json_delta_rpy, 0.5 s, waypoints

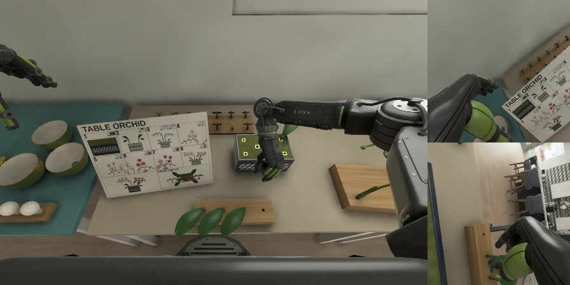R 351 -159 139, -32 39 -86, -79 -61 2, 12, tips 15 28 124, 15 66 125, 6 44 74, -10 40 66, -22 39 59. L 355 354 459, 0 0 -100, -100 0 0, 96, tips 15 12 123, 21 -106 124, 4 -106 125, -13 -107 122, -28 -104 102. Base. Head 0 54. Camera 95 2 685, 58 0 -81, 0 -100 0

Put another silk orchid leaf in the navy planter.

{"right": {"position": {"x": -40.1, "y": 29.9, "z": 0.0}, "rotation": {"roll": -5.6, "pitch": -3.3, "yaw": 37.9}, "thumb": {"thumb_x": 0.2, "thumb_y": -0.1, "thumb_z": 0.0}, "index": {"index_x": -0.1, "index_y": 0.0, "index_z": 0.0}, "middle": {"middle_x": -0.2, "middle_y": 0.3, "middle_z": -0.5}, "ring": {"ring_x": 0.0, "ring_y": -0.1, "ring_z": 0.0}, "little": {"little_x": 0.4, "little_y": -0.8, "little_z": -0.6}}, "left": {"rotation": {"roll": 0.0, "pitch": -0.1, "yaw": 0.0}}, "base": {"forward": -0.2, "left": -0.4, "turn_left": 0.0}}
